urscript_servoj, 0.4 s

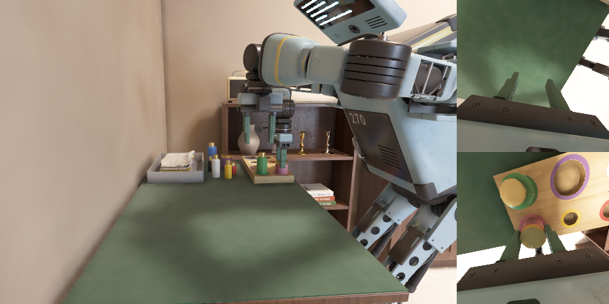R joints 127 35 -118 130 82 -68 95, 355 -139 68, 0 0 -100, -1 -100 0, 47. L joints 119 35 -82 102 -86 98 -17, 498 153 213, 0 -1 -100, -99 -10 0, 55. Torso joints 406. Base. Camera 643 916 338, -8 -98 -21, -100 8 0
servoj([2.2227, 0.6174, -2.0637, 2.2776, 1.4353, -1.1829, 1.6545]) # right
rq_move(146) # right
servoj([2.0807, 0.6189, -1.4388, 1.7760, -1.4989, 1.7135, -0.3045]) # left
rq_move(127) # left
set_torso([0.406])
set_base([0.000, 0.000, 0.0000])

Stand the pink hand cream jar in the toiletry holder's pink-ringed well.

servoj([2.1949, 0.6054, -2.0898, 2.2614, 1.3995, -1.1603, 1.6621]) # right
rq_move(152) # right
servoj([2.0704, 0.6186, -1.4442, 1.7743, -1.5044, 1.7067, -0.3071]) # left
set_torso([0.409])
